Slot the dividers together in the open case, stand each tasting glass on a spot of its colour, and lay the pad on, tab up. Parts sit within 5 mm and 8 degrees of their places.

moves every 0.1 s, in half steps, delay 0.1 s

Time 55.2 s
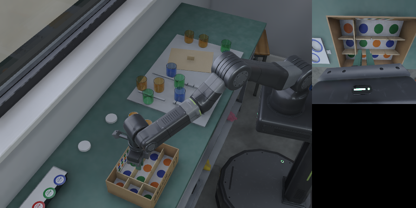C546 R480786440500600500533501595012e560688469

R562498594502466499500
R562498594502464499503
R562498594500464500500
R562498596500466500500
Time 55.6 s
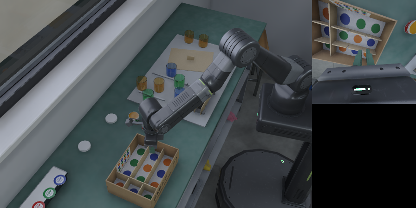C546 R493786460500600500507500600012e566673479

R562498594502466499500
R562498594502466499500
R562498594500466500500
R562496594500464500500
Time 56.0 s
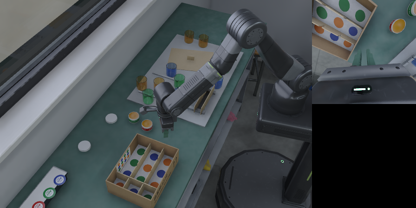C546 R506786481500600500481500598015e571662489

R562496594502464499500
R562498594502466499500
R562500594500466500500
R562498594500464500500
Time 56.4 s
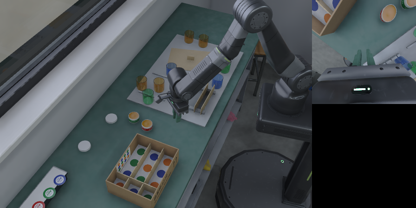C546 R519786501500600500456500590015e576654500

R562498594502464499500
R562498594502466499503
R562498594502466499500
R562498594500464500500
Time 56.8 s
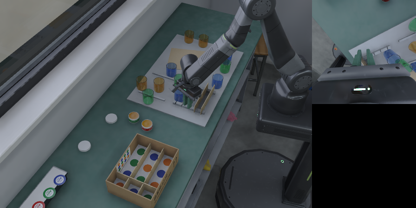C546 R532786521500600499434500575015e581649511

R561500592500464500500
R558500589502466499500
R550510577502472499500
R539520560502478499500
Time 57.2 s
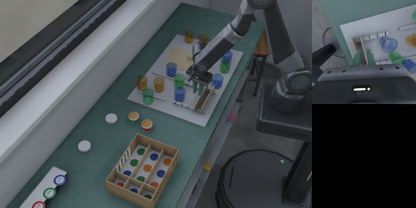C546 R545786541500600499417501555018e586646522

R522528534502486499500
R510528513
R503516503
R502504499
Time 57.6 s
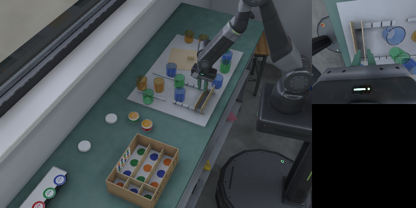C546 R551792550501600500411501545018e582649528

hold
hold
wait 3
R501500497
hold
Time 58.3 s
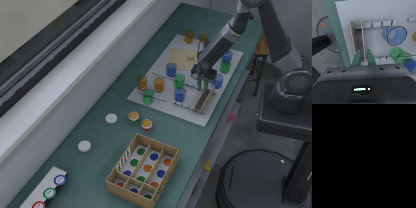C546 R551792550501600500411500546018e582649528

hold
hold
R502510499
R502524499
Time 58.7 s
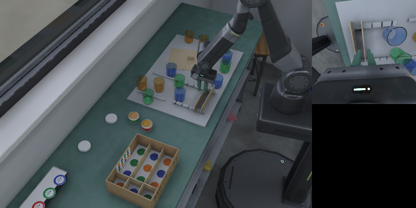C546 R551793549501600500411500546018e582649528

R502538499
R502546499
R502540499
R502528499
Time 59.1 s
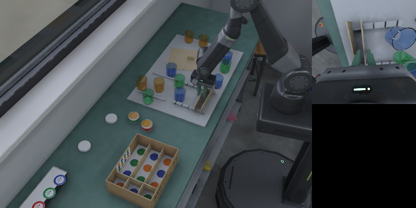C546 R551802549501600500411501546018e575655529

R502514499
hold
hold
R502498499501500502482
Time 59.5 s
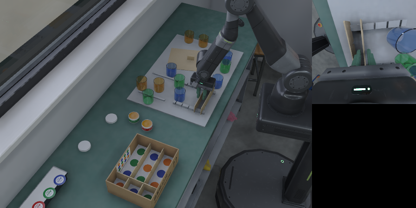C546 R551804549501600500411500546018e571658529

hold
hold
hold
hold
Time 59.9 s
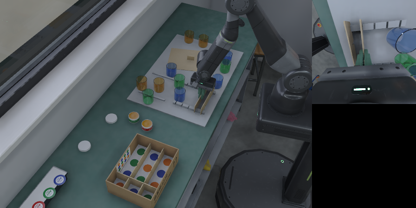C546 R551804549500600500411500546002e571658529

hold
R502486499
R502468499
R503440501
R500418500
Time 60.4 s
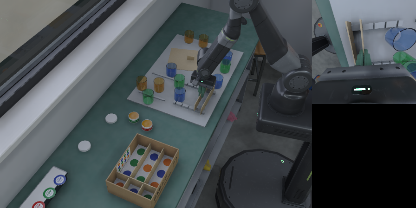C546 R551800549500600500411500546002e574655529

R497412493497502499500
R491422482499506498500
R477450464500516500500
R465476445500524500500
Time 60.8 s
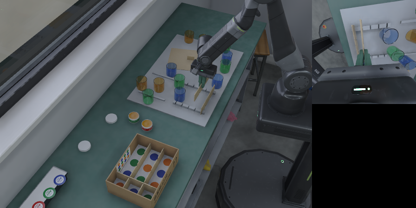C546 R549782547500600500413500549002e589644525

R453492426500530500500
R447498416500536500500
R442500411498538501500
R442500409498538501500
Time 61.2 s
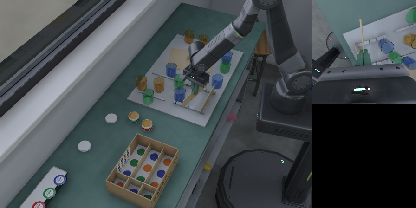C546 R538781530501600501427500569002e588645517

R442500409498538501500
R442500411498538501500
R442498411498538501500
R442498411500540500500
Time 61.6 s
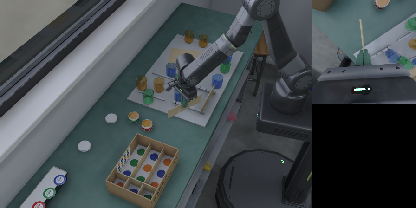C546 R525781511500600500450500586002e583649507

R444498410501540502500
R444500410499538503500
R442498411498538501500
R442498411498538501500
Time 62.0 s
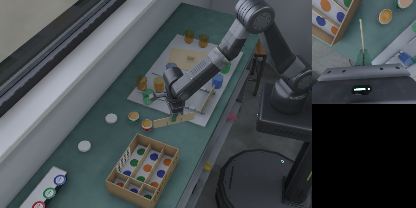C546 R512781491500600500477500597002e577655497

R442498411498538501500
R443498413498538501500
R443498413500540500500
R445498412500538500500
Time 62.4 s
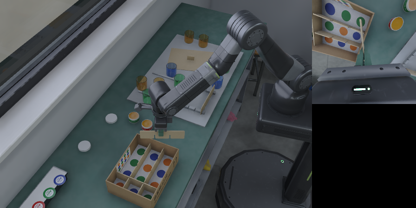C546 R499781471500600500506500600002e571663487

R445498412499538503500
R447498418499536503500
R454500428498532501500
R462502442498526501500
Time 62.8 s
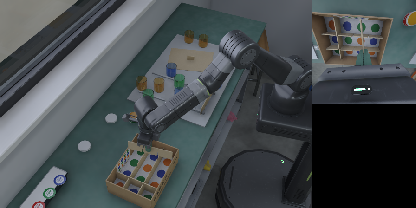C546 R486781453500600500533500594002e565675477

R476506462498516501500
R487508479501508502500
R497504493501504502500
hold
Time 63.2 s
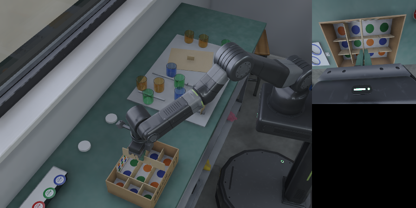C546 R481783445500600500544500590002e561684472

hold
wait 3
R501498504
hold
hold
